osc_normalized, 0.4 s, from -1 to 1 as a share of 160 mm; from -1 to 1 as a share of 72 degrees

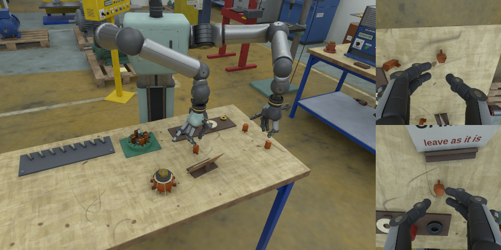R 448 146 78, 1 -2 -100, 42 -91 2, 30, tips 0 -24 145, 23 22 146, 0 23 146, -23 102 130. L 464 479 100, 0 -1 -100, 99 16 0, 29, tips 0 24 145, 23 -23 147, 0 -22 147, -23 -103 129. Base. Camera 1311 -75 771, -80 17 -57, 17 98 5

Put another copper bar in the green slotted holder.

[0.000, 0.000, 0.000, 0.000, 0.000, 0.000, 0.53, 0.000, 0.000, 0.000, 0.000, 0.000, 0.000, 0.000, 0.000, 0.000, 0.000, 0.000, 0.000, 0.014, 0.118, -0.110, 0.001, -0.006, 0.015, 0.54, 0.000, 0.000, 0.000, 0.000, 0.000, 0.000, 0.000, 0.000, 0.000, 0.000, 0.000, 0.000, 0.000, 0.000, 0.000]
